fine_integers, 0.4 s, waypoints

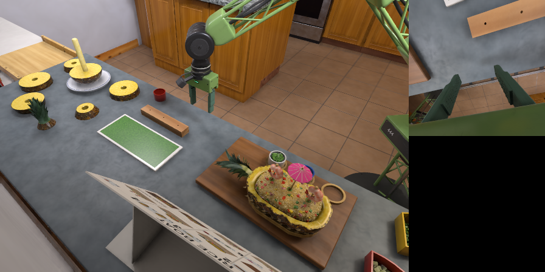R 970 -96 85, -1 1 -100, 72 -69 -1, 72. Base. Camera 1017 661 650, -5 -72 -69, -100 8 -1
96958,-9588,8485,-28814,-12308,85,7197,0,0,0

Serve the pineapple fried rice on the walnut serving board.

106617,-20005,8163,-28868,-12313,26,7197,0,-2,4
